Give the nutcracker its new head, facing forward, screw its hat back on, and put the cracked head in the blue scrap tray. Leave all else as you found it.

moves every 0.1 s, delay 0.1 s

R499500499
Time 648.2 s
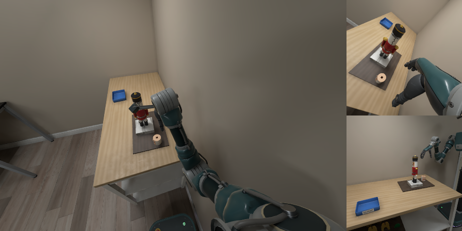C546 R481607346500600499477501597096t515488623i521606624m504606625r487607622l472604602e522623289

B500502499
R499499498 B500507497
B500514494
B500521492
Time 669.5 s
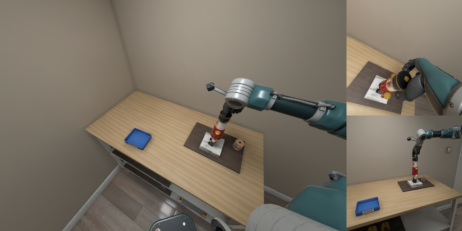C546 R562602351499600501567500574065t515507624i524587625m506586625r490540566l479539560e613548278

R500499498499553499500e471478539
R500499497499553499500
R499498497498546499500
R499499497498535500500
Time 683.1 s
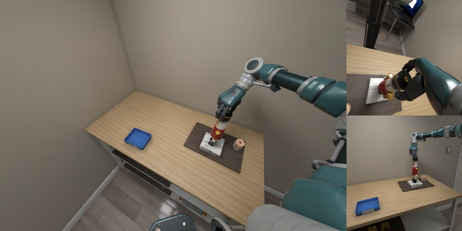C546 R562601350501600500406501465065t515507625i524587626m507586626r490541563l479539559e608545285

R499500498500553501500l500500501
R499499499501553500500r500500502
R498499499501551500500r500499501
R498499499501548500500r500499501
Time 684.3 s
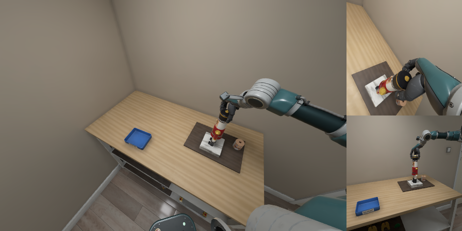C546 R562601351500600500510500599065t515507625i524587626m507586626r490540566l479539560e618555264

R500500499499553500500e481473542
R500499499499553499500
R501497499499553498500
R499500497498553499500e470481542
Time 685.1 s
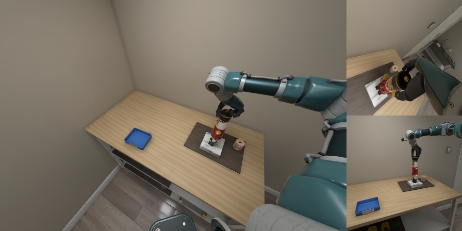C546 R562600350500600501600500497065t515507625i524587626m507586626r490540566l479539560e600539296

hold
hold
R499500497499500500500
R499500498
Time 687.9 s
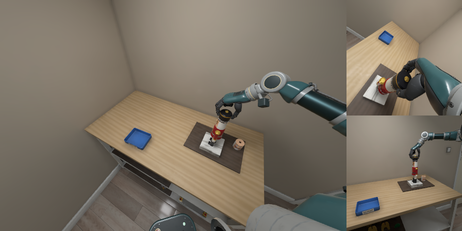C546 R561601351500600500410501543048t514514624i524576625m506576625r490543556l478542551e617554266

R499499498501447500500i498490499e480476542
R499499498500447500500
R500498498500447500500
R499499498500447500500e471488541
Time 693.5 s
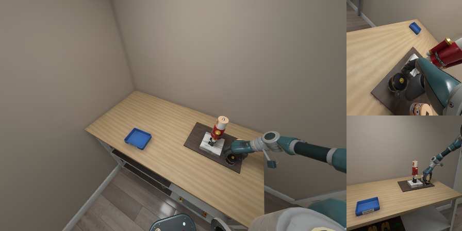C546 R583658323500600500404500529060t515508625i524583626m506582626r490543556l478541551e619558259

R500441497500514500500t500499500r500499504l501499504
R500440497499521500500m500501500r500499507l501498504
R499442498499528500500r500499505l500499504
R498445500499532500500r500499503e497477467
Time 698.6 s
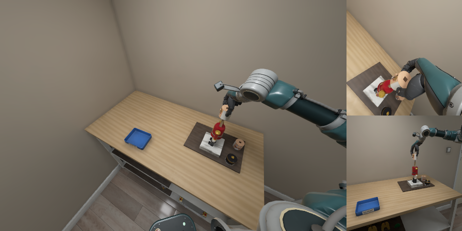C546 R559592352500600500521500598044t515517624i524576625m507577625r490541557l479541552e616557272

R448512518500497499500t501522495r499501499e474519546
R447528516500496500500t501523495r499501499
R453535514501496500500
R460544509500496500500t502525494i499489498m499487496
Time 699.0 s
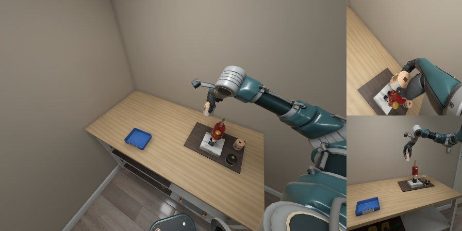C546 R539596359500600500517500599045t515517624i524576625m506577625r490542556l478542551e605565290

R466550507500495500500
R470554505501495500500
R473555505501496501500
R475556504501496501500t501525494r500501500
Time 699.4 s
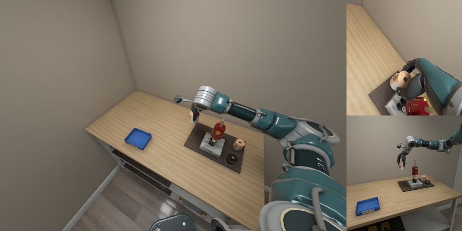C546 R524617362501600500510500599044t516517624i524576625m505577625r490542556l478542551e596576299

R475557503500496500500e482524506
R475557503500497500500e479524506
R476556504501498500500e478525505
R482554503501498500500
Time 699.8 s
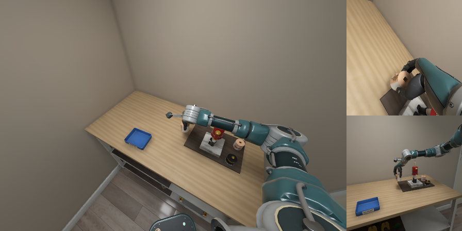C546 R513642364500600499505501600044t516517624i524576625m505577625r490543556l478542551e587587301

R489548502
R495536500
R499524499
R500514499
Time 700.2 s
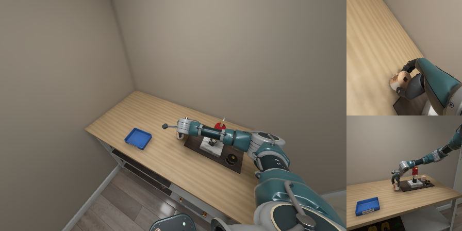C546 R508662365500600500503500600044t516517624i524576625m505577625r490543556l478542551e580596301

R500509499
hold
hold
Rt500520496i499491499m501490498
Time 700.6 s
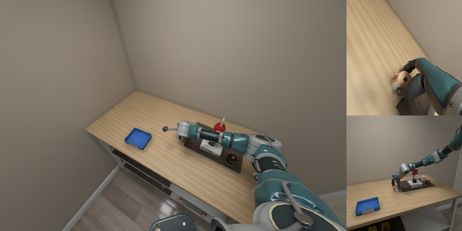C546 R508667366500600500503500600044t515517624i524576625m505577625r490543556l478542551e579598301

R500500499t500507499i500497499m500497499
Rt500499500i500501500m500501500
R500497499t500499500i500501500
R500486498t500499500i500502500m500502500
R500472498t500498500i500502500m500502500e508487503
R507458497t500494500i500505500m500506500r500499501l500499501e515479502
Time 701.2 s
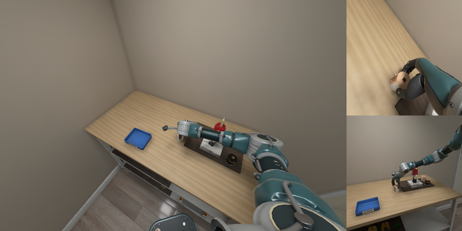C546 R508663365500600500503500600049t515515624i524579625m506579625r490543556l478542551e580597301

R517450495t500492500i500507500m500507500r500500503e523474498
R529449493r500498506l501498505
R537452491t500497500m501502500r500499503l501499503
R540454490r500497504l501499505
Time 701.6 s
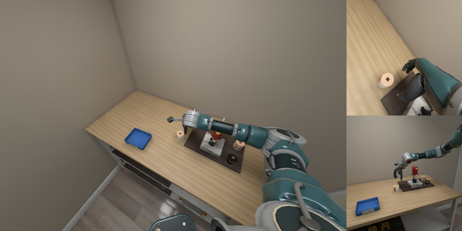C546 R520640363500600501503499600064t515507624i524586625m506586625r490541561l479540555e593584298

R539454490r500498504l500499504
R539454491
R539454491
R539454491r500501501l501500501
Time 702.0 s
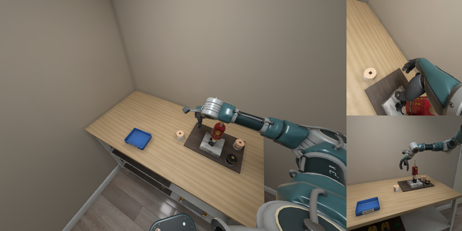C546 R535623361500600501503499600064t515507624i524586625m507586625r490539565l478539559e603574290

R540454491r500501501
R540454491
R540454490
R541457490
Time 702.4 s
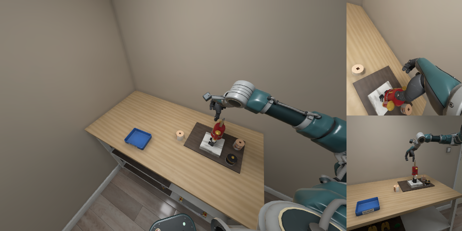C546 R552604357500600500503500600064t515507624i524586625m507586625r490540566l479539559e613562278

R544462490500499500500
R548479489500496500500
R550499489499491500500e510480457
R543523490499481500500
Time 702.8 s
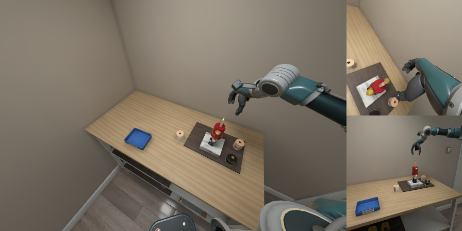C546 R573592354500600500499500600064t515507624i524586625m507586625r490540566l479539559e619552262

R532538493500472500500
R524543494500468500500
R520542496500468500500
R518541496501468500500
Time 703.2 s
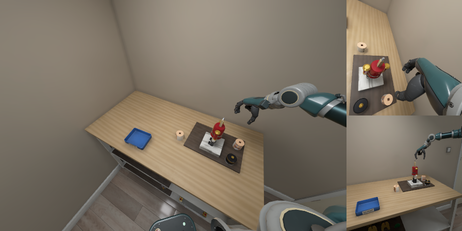C546 R586607351500600499460501591064t515507624i524586625m507586625r490540566l479539559e620547251

R517541496501467500500
R517541496501467500500
R518545496501466500500
R519548495501468500500
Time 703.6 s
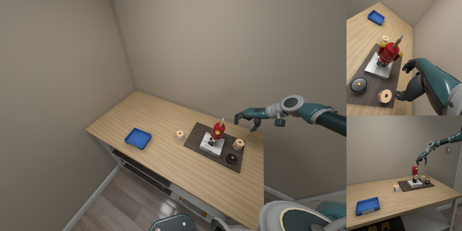C546 R594626350500600500422500563064t515507624i524586625m507586625r490540566l479539559e620551257

R519549496501473500500
R515545496500480499500
R509537497500488499500
R503525497500494499500
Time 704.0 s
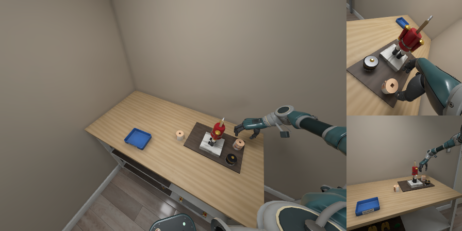C546 R602646348500600500405500532064t515507624i524586625m507586625r490540566l479539559e616560270

R500512497
R499503498
hold
hold
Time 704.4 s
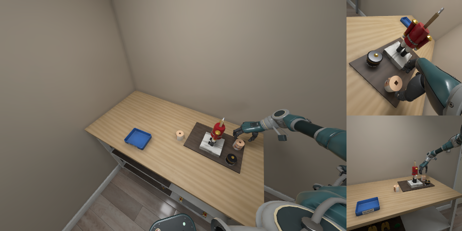C546 R603651348500600500404500529064t515507624i524586625m507586625r490540566l479539559e614563273

R500507498
R501515496
R501519496
R500519498
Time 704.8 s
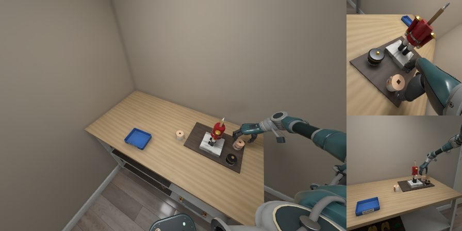C546 R603656347500600500404501529064t515507624i524586625m507586625r490540566l479539559e614565274

R499518499501500500500
R499516499
R499510499
R500504498
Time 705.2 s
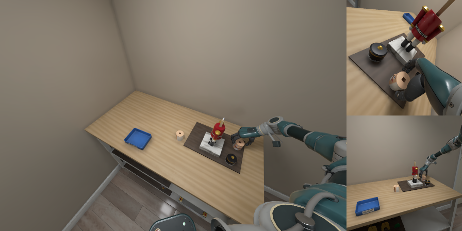C546 R603664347500600500404500529064t515507624i524586625m507586625r490540566l479539559e612569277

R499500498
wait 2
R499499499
Rt500503500i500496500m500497500
Rt500509500i500490500m500492500
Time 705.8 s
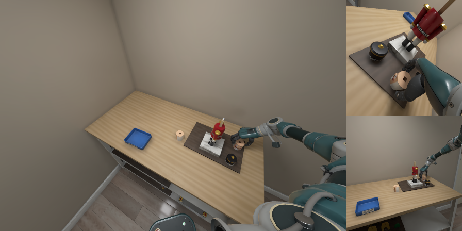C546 R603664347500600500404500529064t515507624i524586625m507586625r490540566l479539559e612570277

Rt500512500i500489500m500488500
Rt500510500i500495500m500495500
Rt500498500m500495500
Rt500508499i499496500m500496499r500500499
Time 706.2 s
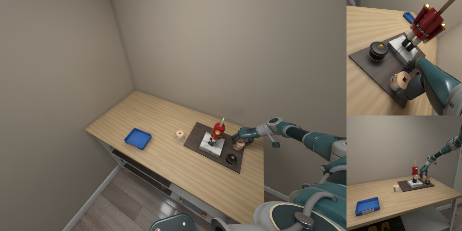C546 R603664347500600500404500529048t515514625i524577625m507577625r490540566l479539559e612570277

Rt501520497i499490499m499491498r500500497l500500498
Rt502530493i499487498m499488496
R499497499r500500497l501500497
R499486499t502529493i498484497m500485496r500500497
R498471498500501500500l501501497
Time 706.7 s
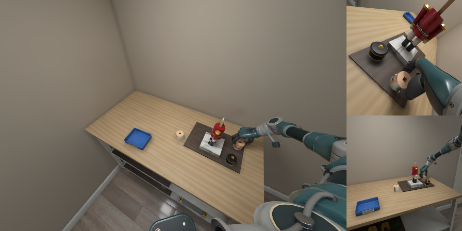C546 R603664347500600500404500529044t515517624i524576625m506577625r490540562l479539557e612570277

R494456498500505500500r500500497
R489446498500509500500t502527493i499486497m500486496l500500498
R484442499500516500500t501525495i499487498m500488497r500501497l500500498
R481443500500523500500t501523495i499488498l500500498
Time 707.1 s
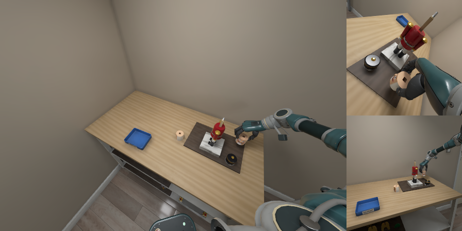C546 R600641347501600500409500542044t515516624i524575625m506576625r490540559l479539553e617557266

R479445500500529501500t501522495m500489497l500501498
R479446500500532501500t501521496i499489498r500501499e506480468
R480449500500533501500t501520496m500490497l500501499e504487471
R481452500499533501500t501521496m500489497r499501499l500501499e502488477
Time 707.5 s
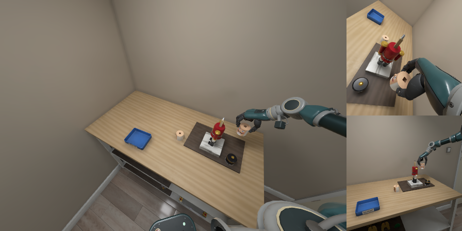C546 R592618348501600501436500577045t515516624i524575625m506576625r490541557l479540552e620548252

R480455500499532501500r499501499
R477458500499531500500
R472461501500532500500
R468464502500533500500
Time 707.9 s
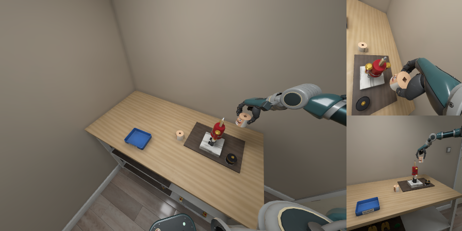C546 R584602349500600500472501596045t515516624i524575625m506576625r490542556l478541551e620545248

R463468503500532500500
R456474505500529500500
R457486505500524500500
R469504503500515500500
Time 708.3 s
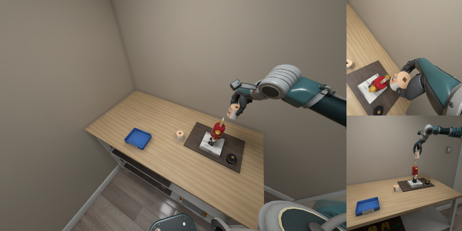C546 R567589350500600500516500599045t515516624i524575625m506576625r490542556l478541551e619550260

R483514500500507500500
R493511497
R498505497
hold
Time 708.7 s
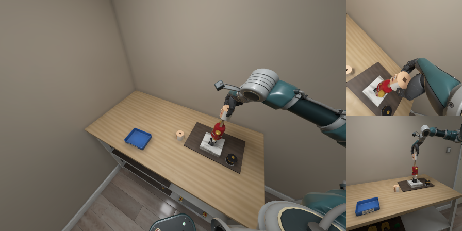C546 R561593350500600500526500597045t515516624i524575625m506576625r490542556l478541551e616556270

hold
hold
hold
hold
R500501499500502500500t502522496i498488498r500501499l500501500
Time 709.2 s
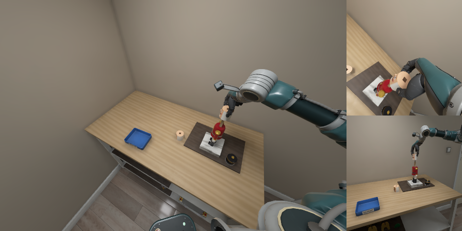C546 R561594351500600500525500597045t515516624i524575625m506576625r490542556l478541551e616557270

R500503499500503500500
R499505499
R499505499
R499504499
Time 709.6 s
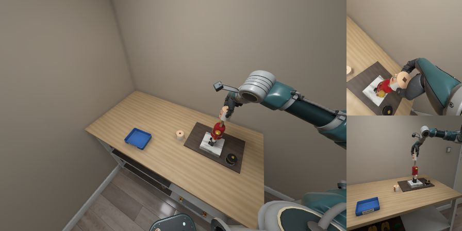C546 R561595351500600500528500596045t515516624i524575625m506576625r490543556l478542551e616557270

R499504498
R499505498
R499505498
R499505499
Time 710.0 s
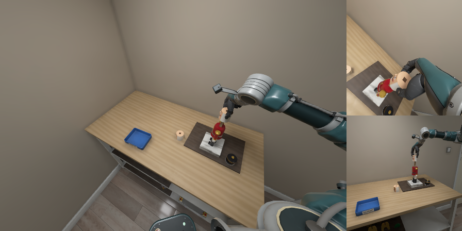C546 R561598351500600500528500596045t515516624i524575625m506576625r490543556l478542551e616557270

R499505499
R499505499
R499504499
R499504498
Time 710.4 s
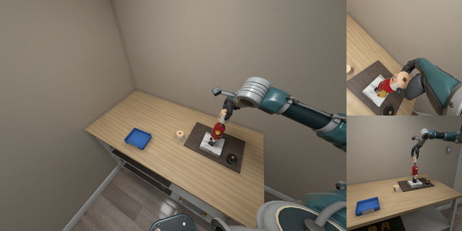C546 R562600351500600500528500596045t515516624i524575625m506576625r490543556l478542551e616557270

R499505498
R499505499
R499505499
R499505499
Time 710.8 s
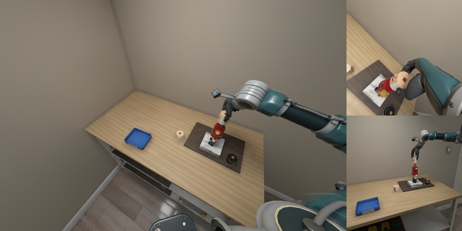C546 R562602351500600500528500596045t515516624i524575625m506576625r490543556l478542551e616557270

R499505498
R499504498
R499504499
R499505499
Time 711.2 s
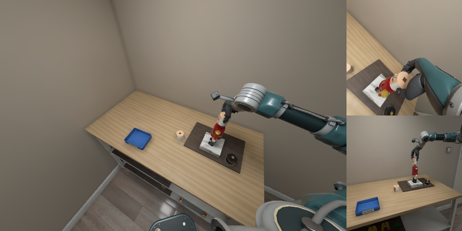C546 R562605351500600500528500596045t515516624i524575625m506576625r490543556l478542551e617558270

R499505499
R499504499
R499504499
R499505498
